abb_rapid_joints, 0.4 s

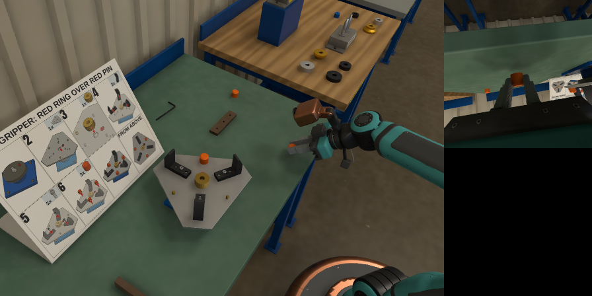R joints 13 -27 139 57 44 -82, 493 33 38, 65 45 -62, -57 82 0, 23. Base. Camera 4 715 832, 54 -45 -72, -57 -82 8
MoveAbsJ [13.0,-27.2,139.2,57.2,43.7,-82.3], vmax, fine, tool0;
g_MoveTo 22.6;
Set_base [0.0,0.0,0.0];

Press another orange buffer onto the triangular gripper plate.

MoveAbsJ [12.9,-27.8,137.8,55.6,44.7,-80.0], vmax, fine, tool0;
g_MoveTo 0.0;
Set_base [-0.1,-0.2,0.0];
